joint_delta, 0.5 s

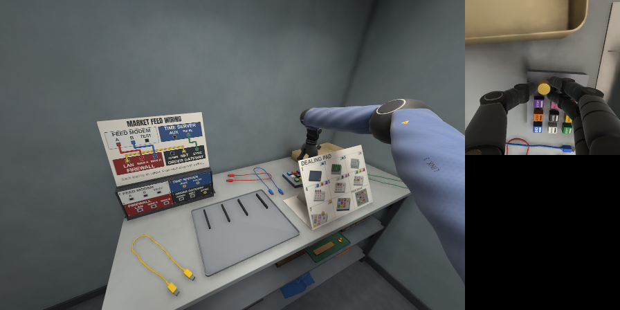R joints 106 18 -136 46 -71 39 -86, 1037 -351 50, -1 0 -100, -91 -41 1, 21, tips 0 -23 177, 15 21 178, -15 20 178. Torso joints 550. Base. Camera 149 6 594, 88 11 -46, 12 -99 0

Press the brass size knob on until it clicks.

R505500499501496502498504t500499500i500502500m500502500 B500500500
